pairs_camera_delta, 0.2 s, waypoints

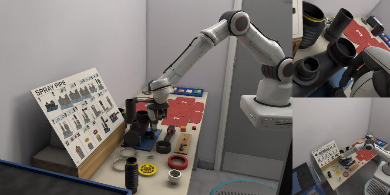R 34 162 1169, 1 95 32, -10 -32 94, 1, tips 25 50 155, 26 82 156, 9 64 92, -15 60 82, -31 58 75. Base. Camera 586, 1 -95 -32

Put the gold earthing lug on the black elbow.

position x=+1 y=+3 z=+2 rotation rx=+0.2 ry=+0.1 rz=-0.3 grip=-1 thumb thumb_x=+1 thumb_y=+4 thumb_z=-2 index index_x=+0 index_y=-2 index_z=-1 middle middle_x=+0 middle_y=-1 middle_z=+2 ring ring_x=+0 ring_y=+0 ring_z=+1 little little_x=+1 little_y=+0 little_z=+0
